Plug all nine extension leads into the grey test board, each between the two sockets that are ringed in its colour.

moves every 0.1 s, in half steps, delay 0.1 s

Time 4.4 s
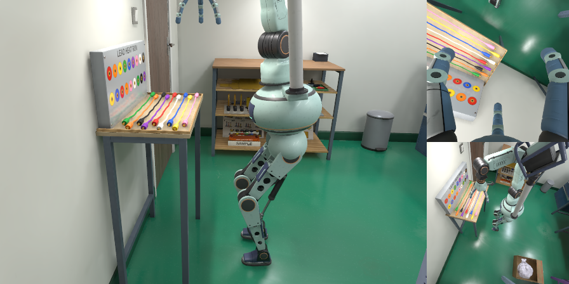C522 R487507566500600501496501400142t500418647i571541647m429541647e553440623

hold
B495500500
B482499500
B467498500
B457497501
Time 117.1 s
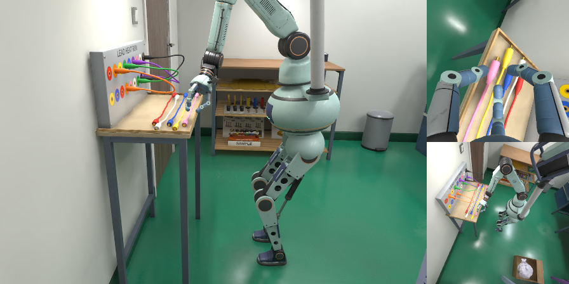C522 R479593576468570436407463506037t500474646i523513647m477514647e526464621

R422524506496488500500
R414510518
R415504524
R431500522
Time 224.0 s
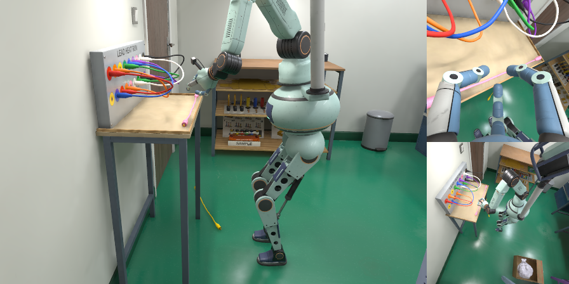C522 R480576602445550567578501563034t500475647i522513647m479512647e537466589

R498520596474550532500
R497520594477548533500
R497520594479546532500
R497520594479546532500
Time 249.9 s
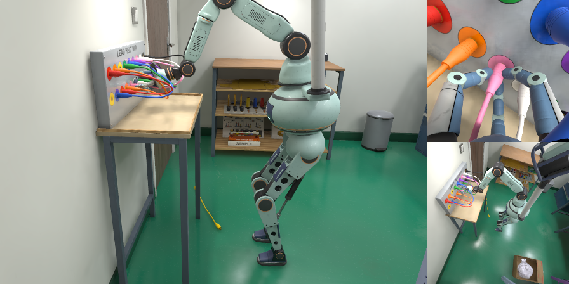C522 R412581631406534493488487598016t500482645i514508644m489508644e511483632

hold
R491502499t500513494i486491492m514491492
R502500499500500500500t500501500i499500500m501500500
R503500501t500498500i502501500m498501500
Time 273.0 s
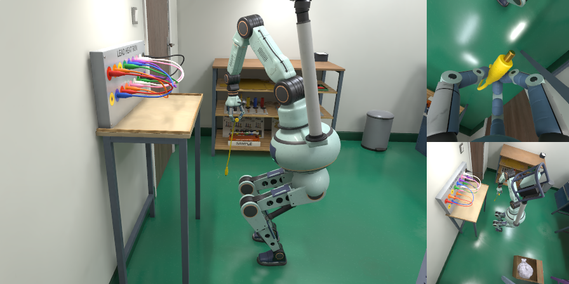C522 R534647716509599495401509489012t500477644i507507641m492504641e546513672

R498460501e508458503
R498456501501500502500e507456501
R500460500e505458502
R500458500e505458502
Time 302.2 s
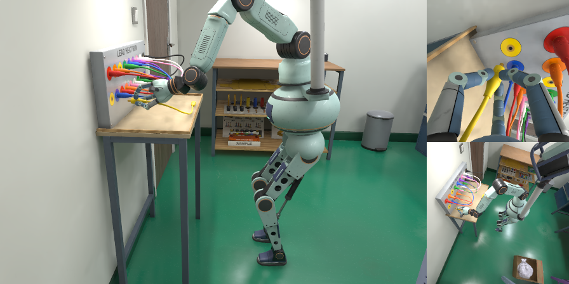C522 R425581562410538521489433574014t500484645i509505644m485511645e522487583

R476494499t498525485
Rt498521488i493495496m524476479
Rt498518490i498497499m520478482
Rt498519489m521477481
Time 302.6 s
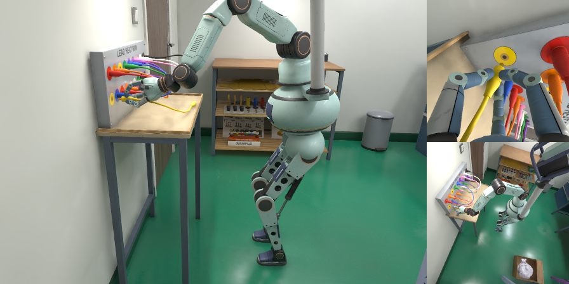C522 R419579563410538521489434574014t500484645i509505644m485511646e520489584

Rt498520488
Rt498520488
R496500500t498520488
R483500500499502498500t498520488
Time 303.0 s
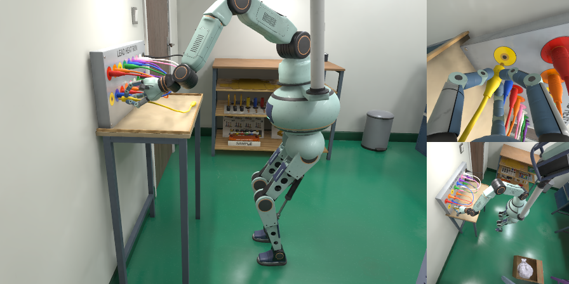C522 R418579563410538520489434574015t500484645i510505644m485511646e520489584

R475500502500502496500t498520488
R476500499500502496500t498520488
R482500499t498520488i497497498
R489500500t498520488
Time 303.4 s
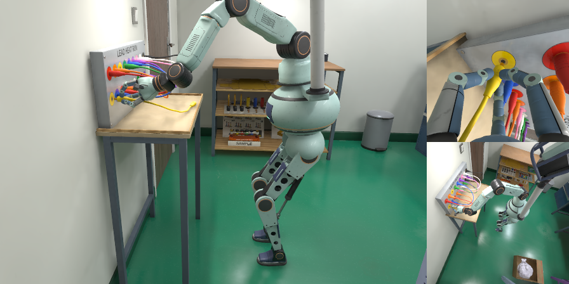C522 R414580563411540522489434574015t500484645i510505644m485511646e518491585

R490500502t498520488
R491502504t498520488
R491504504t498520488
R490502502t498520488
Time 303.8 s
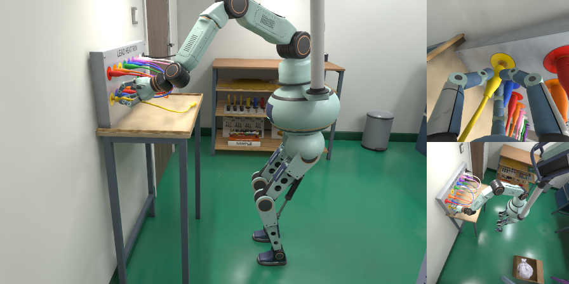C522 R412580563411540522489434574015t500484645i510505644m485511646e517492585

R489500500t498520488
R486500502t498523486i495496498m524476478
R486500502t498525484i492494496m527475475
Rt498527483i489492494m529474472
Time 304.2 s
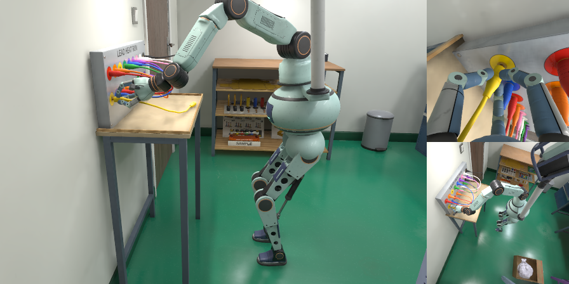C522 R410580563411540522489434574015t500484645i510505644m485510645e517494585

Rt498525484m528474473
Rt498525485i490493495m527475475
Rt498525485
Rt498525485
R496500502t498525484
R495500504t498525484i491493495
R486500503t498525484m527474474
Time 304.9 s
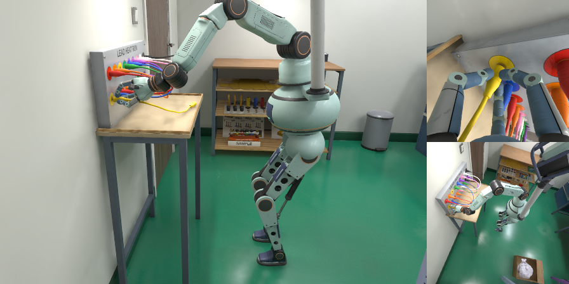C522 R410580563411540522489434574015t500484645i510505644m485510645e517494585

R480500504t498525485
R476502505t498525484i492494496
R474504504t500523487i476487481m529482479
R474504504
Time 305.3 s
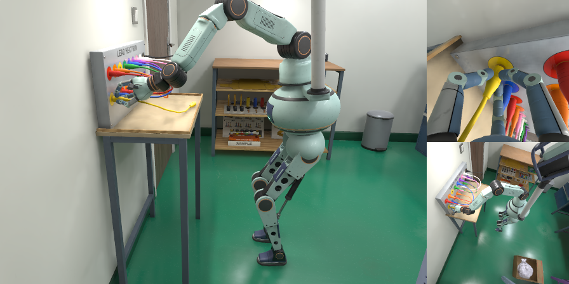C522 R408580563411540522488434574014t500484645i510505644m484510645e516494586

R478504505
hold
hold
R479506506500500500500
R484504504t500514493i485492490m519488489
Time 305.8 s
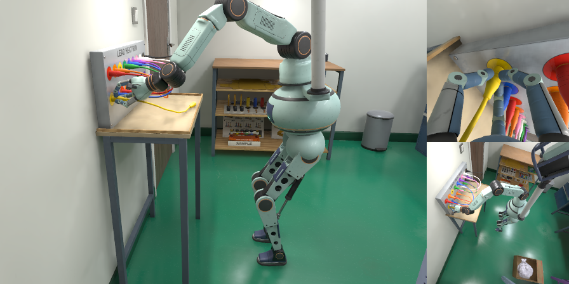C522 R408579563411540522488434574014t500484645i509505643m485511645e516495586

R494502502t500503499i497498499m504498499
R502500499t500498500i501501500m499501500
Rt500497500i503502500m497501500
R504492500t500494500i509505501m495502500
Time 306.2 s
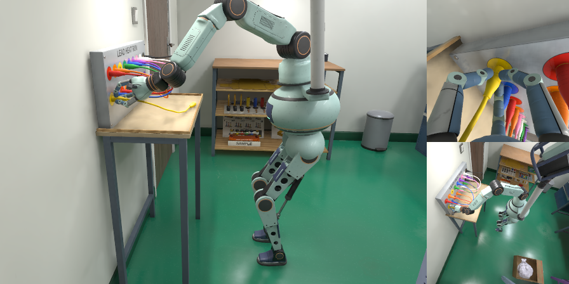C522 R408579563411540522488434574016t500482645i509505644m484512646e516494586

R528476499t500492501i513507502m493502500
R549466497t500492501i511506503m495501501
R556472494t500497501m498500501
R556488490
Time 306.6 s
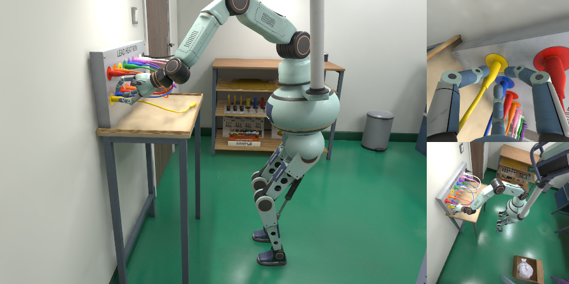C522 R414575563411540521488434574034t500474646i520511645m478513646e519488586

R564502483
R577510477
R594516470
R606518470496504502500t500501499i498499499m502498499
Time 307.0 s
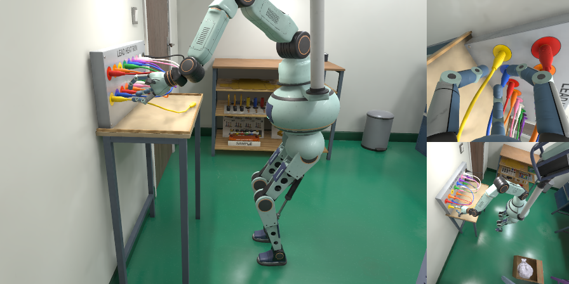C522 R428575559411540521488434574036t500474646i522513646m477513647e525482583

R612520474488514503500t500507497i490495496m510494496
R608518484479528502500t500502500i497498499m504498499
R591514495470540506500t500509497i489494495m511494495
R570508508463548509500t500497502i505503502m495503502
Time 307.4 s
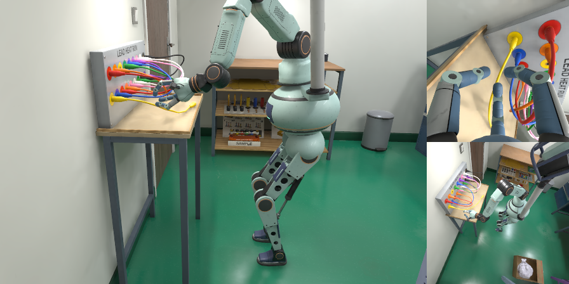C522 R452578554413541527497441580024t500478645i517510644m483510644e534479575

R558508520460552512500
R548506528460554514500
R540506534460554514500
R534506540461552516500
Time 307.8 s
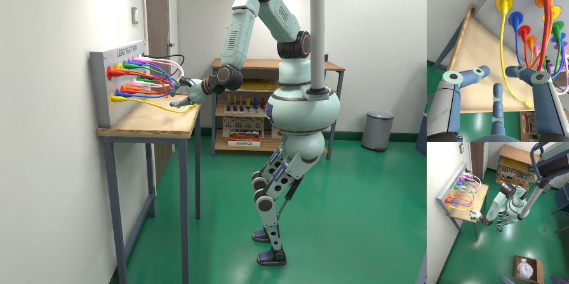C522 R466580558422543545533467588032t500476646i520512646m480512646e538479571

R528504547464552519500
R523504551467552520500
R520504554467554520500
R519504557468554522500
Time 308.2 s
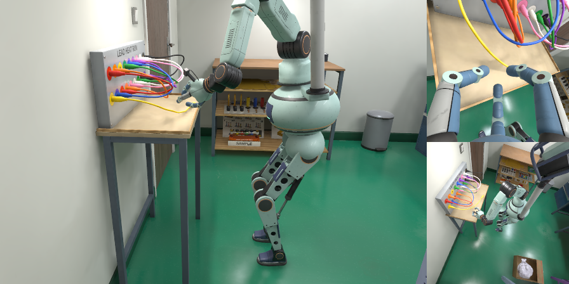C522 R473581568436548560568498573034t500475647i521512646m479512646e538478572

R515504559470552523500
R513506559473552524500
R510506561474554526500
R509504563476554527500
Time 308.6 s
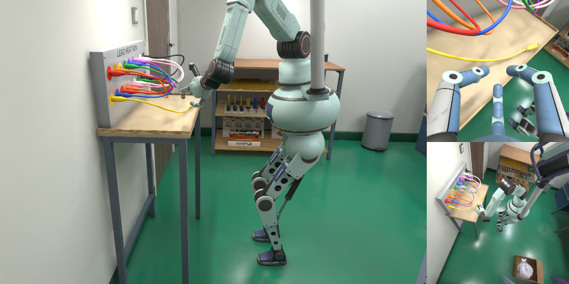C522 R477582582454554571589526538034t500475647i521512646m479512646e535476577

R507504566476554527500
R504506569477554529500
R503506570479556528500
R502506568481554527500
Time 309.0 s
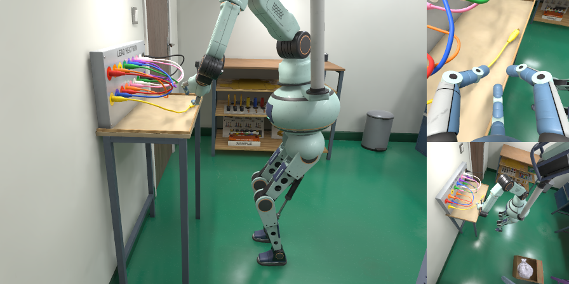C522 R479584597472560575587548494034t500475647i521512646m479512646e531474585

R500506569482554529500
R498506570484554530500
R497506572486556529500
R495508573486556529500
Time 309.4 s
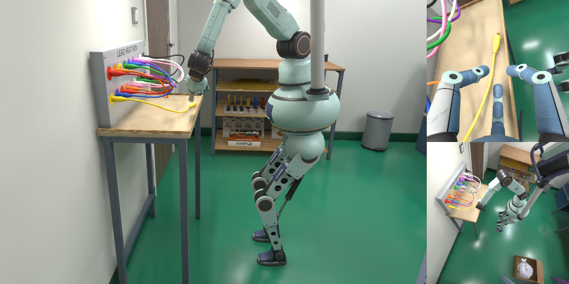C522 R480585612490566575563562454034t500475647i521512646m479512646e527472595

R495508573489556531500
R494508576491556530500
R492510577491556530500
R491514573492554529500
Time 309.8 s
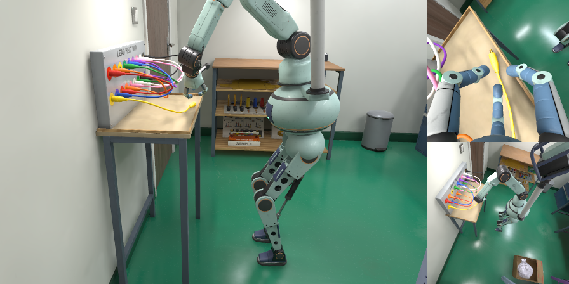C522 R479587628505572569522567429034t500475647i521512646m479512646e523471606

R490520565495550524500
R486530551497538519500
R484540530497520510500
R485540510
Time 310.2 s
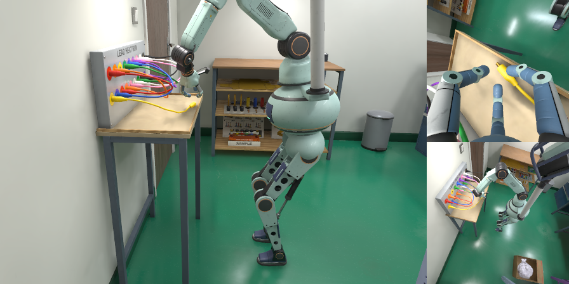C522 R477592642516577562482564425034t500475647i521512646m479512646e518474615

R492522501
hold
hold
hold
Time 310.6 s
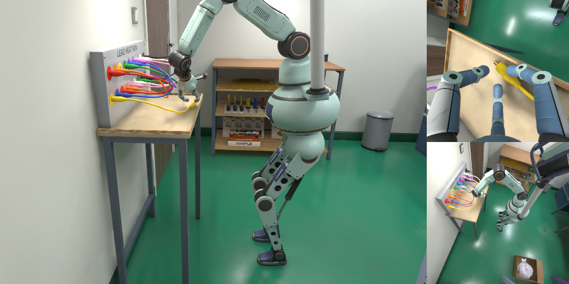C522 R475597644517577561480563425034t500475647i521512646m479512646e515478616

R500500500
R498504501504500500500
R496514502514504497500
R496522502517506495500
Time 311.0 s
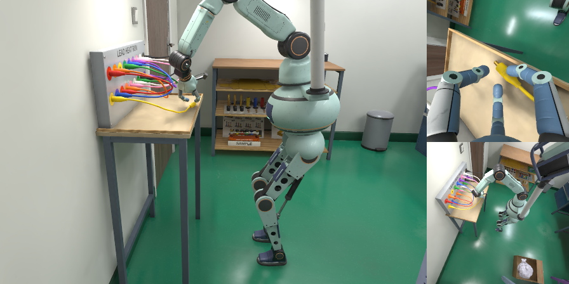C522 R475598644516577562480564426034t500475647i521512646m479512646e515478616

R494528500516504496500
R494524500512502497500
R488512503
R483504505
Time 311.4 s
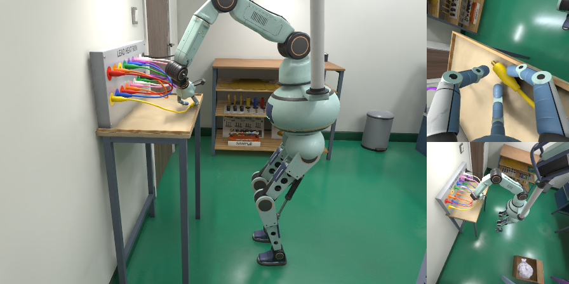C522 R474603644521569570480573434034t500475647i522512646m479512646e510488612

R481500508i500501501
R485500506
R496500502i499501501
R504502498
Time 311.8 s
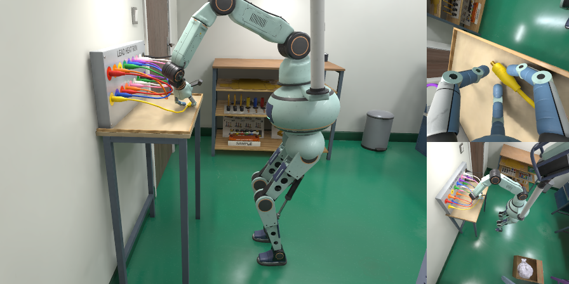C522 R471603646521568570480573435034t500475647i523512647m479512646e508490613

R504508498
R502514499
R500514500
R500512500
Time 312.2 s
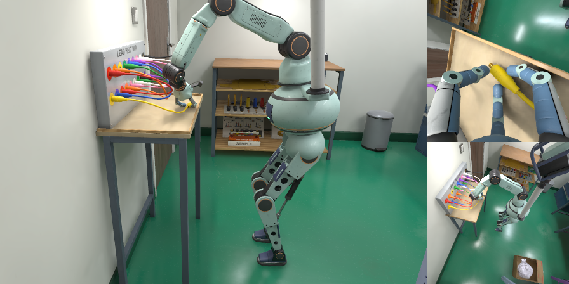C522 R471604645521568570480573435034t500475647i521512647m479512646e508491613

Ri500502500
Ri501504500
Ri501505500m500504501
Ri501506501m499504502
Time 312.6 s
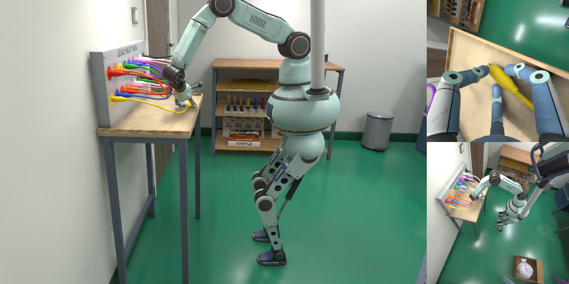C522 R471605645521568570480573435032t500475647i521509646m479510645e508491613

Ri501507501m499505502
Rt500505500i494501501m506500501
R501508502i492499501m504501501
R501512502t500505500m504500501
R501512502t500505500i500503501m504500501
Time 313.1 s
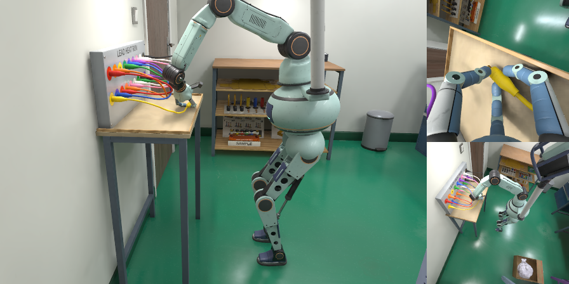C522 R471606645521568570480573435024t500479647i518507646m482507646e508491613

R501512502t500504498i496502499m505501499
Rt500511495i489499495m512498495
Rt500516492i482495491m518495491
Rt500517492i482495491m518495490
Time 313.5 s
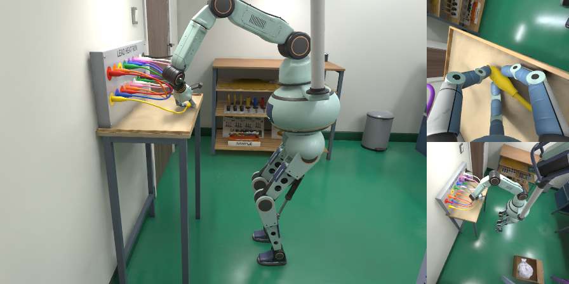C522 R471606645521568570480573435021t500479647i517505645m484505645e507492612

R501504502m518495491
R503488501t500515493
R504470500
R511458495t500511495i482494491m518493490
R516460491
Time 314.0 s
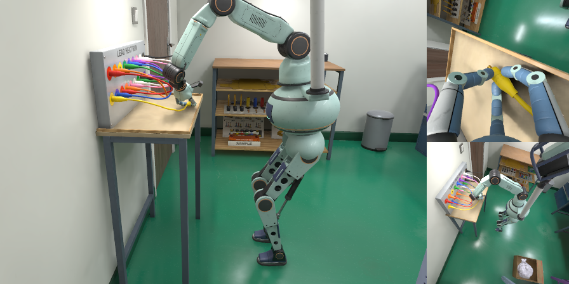C522 R472603645521568570480573435018t500484645i516506645m484507646e509489613

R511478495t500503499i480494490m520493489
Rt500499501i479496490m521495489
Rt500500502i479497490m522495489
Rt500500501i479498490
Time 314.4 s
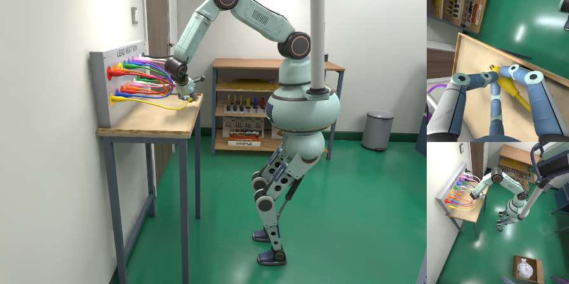C522 R474598644521568570480573435010t500492641i515502644m485504645e511485613

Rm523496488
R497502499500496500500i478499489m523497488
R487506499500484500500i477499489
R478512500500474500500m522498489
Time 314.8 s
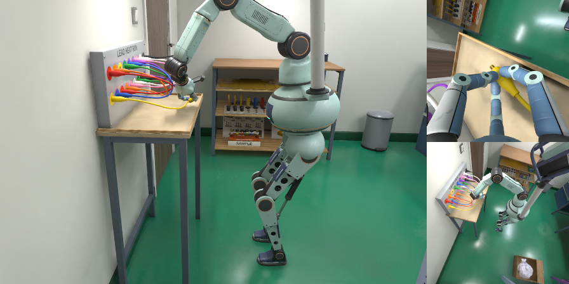C522 R474598644520568570481573434010t500492642i515503645m485504645e511485612

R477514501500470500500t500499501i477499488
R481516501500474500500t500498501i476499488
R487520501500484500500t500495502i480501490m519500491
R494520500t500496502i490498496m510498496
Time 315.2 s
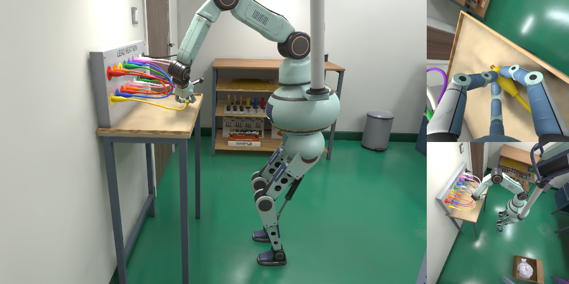C522 R469601645506568573494573432011t500491643i514504645m485504645e511485611

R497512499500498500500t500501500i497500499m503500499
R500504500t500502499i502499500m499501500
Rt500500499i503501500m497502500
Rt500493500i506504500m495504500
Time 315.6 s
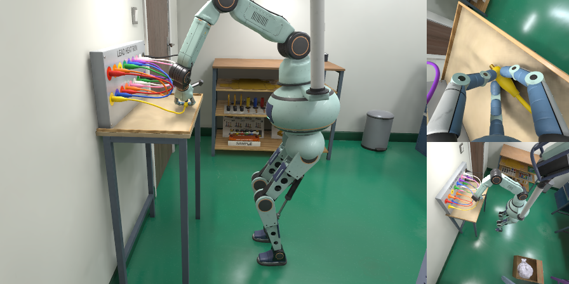C522 R468604645504568573497573432013t500490644i515504645m483505646e510487611

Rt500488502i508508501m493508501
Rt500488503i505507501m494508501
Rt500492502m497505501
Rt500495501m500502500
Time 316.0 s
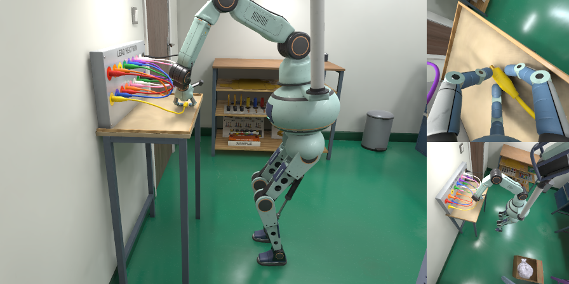C522 R468604645504568573496573432031t500479645i522510646m477511646e510487611

Rt500497501i500501500
R502496499500498500500
R507482497500494500500m501500500
R513470495500488500500
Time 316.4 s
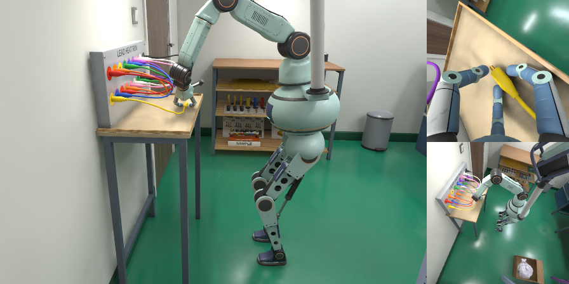C522 R468603645503568573497573432036t500474647i522512646m477513646e511486611

R523474493500480500500
R527486491500478500500
R516494496
hold
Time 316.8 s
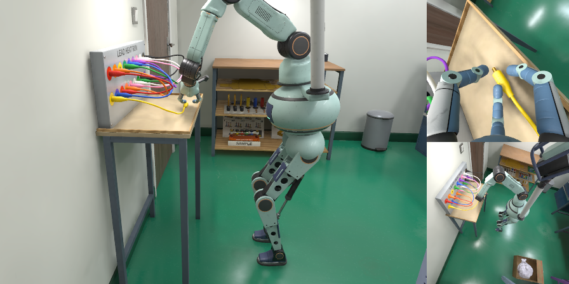C522 R472599643494568573506573432036t500474647i522512646m477513646e516479610

R500500500
hold
R496504500t500502500i499500500m501499500
R475512502502498499500t500506498i494497498m506496498
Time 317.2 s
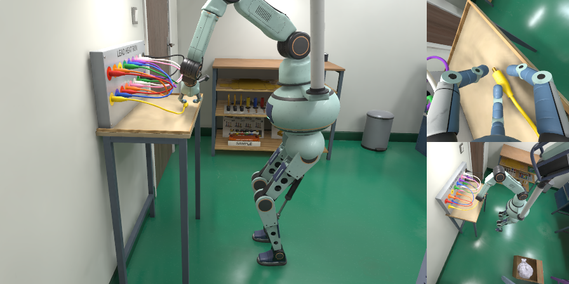C522 R472598643493568573506573432036t500474647i522512646m477513646e516478610

R462520502t500501500i500500501m501500500
R470524501i501501501
R485526500500498500500t500497501m497503502
R494522500
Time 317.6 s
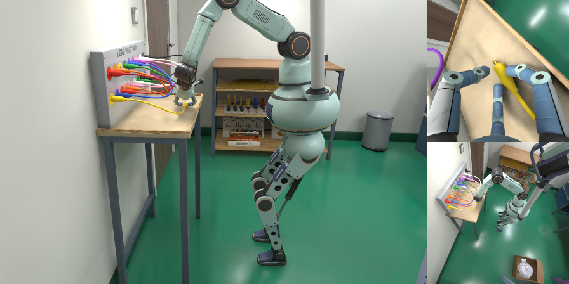C522 R466603643493568573507573433032t500476646i521512647m479512646e513483610

R498520501
R500512500
hold
Ri500505501
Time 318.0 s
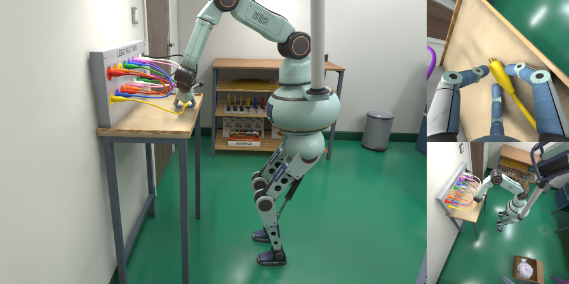C522 R466605643492568573508573433032t500475647i522509646m479509646e511486609

Ri500506501m499505501
Rt500505500i500505501m504501501
R499508503i500504501
R499512503t500505500m505501501
R501512502t500505500m505500500
R502512504t500501500m505501501
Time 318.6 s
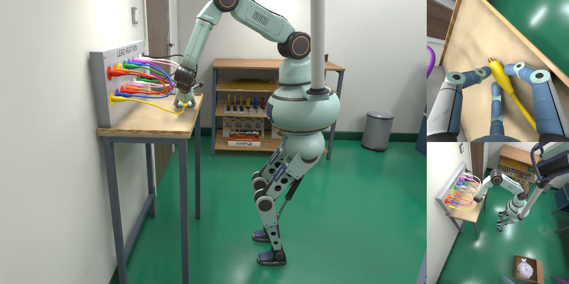C522 R466606643492568573508573433027t500479647i522508645m481507646e511487609

R500512504m505501501
Rt500500499m505501500
Rm506501500
Rt500506498i495504500m506501498
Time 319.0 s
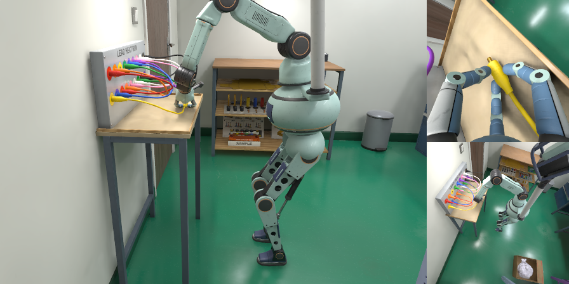C522 R466606643492568573508574433023t500478647i522505645m486504646e511487609

Rt500509497i492503499m508499497
R500504506t500510497i491502498m508499496
R502486504i490502498m509498496
R503470503t500509496i490500497m510496494
R509460501i488495495m512494493
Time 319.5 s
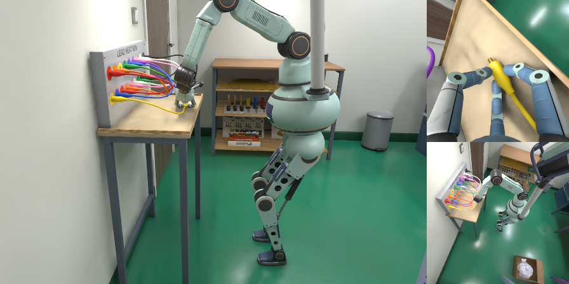C522 R466605643492568573508574433020t500483646i520508645m487505646e511486610

R513462499t500506497i487492493m514494492
R508478499i486491493
Rt500506498i484491492m515495492
Rt500507497i483491491m516495491
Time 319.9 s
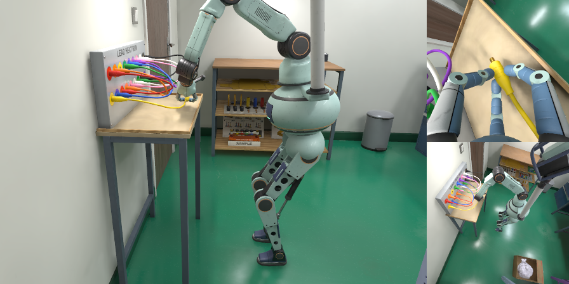C522 R468598643492568573508573433017t500485645i520508645m488504645e515480610

Rt500508497i482491491m517495491
Rt500509496i481490490m518495490
R504494500i480490489
R517476500t500510495i478489488m519494489
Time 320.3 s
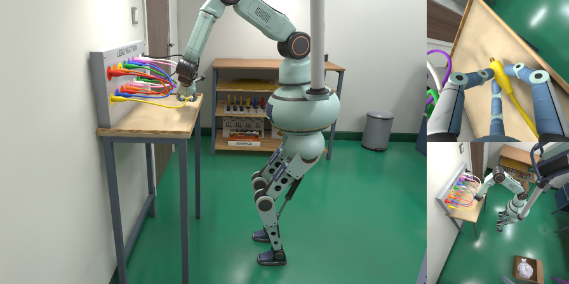C522 R468598643492568573508573433017t500485645i521507645m489503645e515480610

R529454491502494499500t500511495i477489487m520494488
R529432471506482498500t500511494i476488486m521494487
R520420453507468497500t500512494i475488485m522493486
R510416440509458496500i475487484m523493486
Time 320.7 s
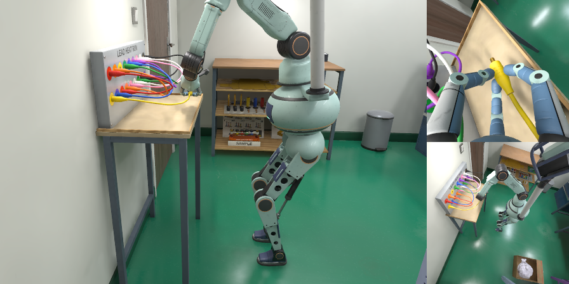C522 R472589640488567574512575435016t500485645i520507645m489503645e522471609

R501420433511454495500t500513493i474486483m524493485
R492428432511452495500t500514493i473486482m525492484
R484436435509450496500t500514492i472486481m526492483
R478444440507450497500t500515492i471485480m526492482
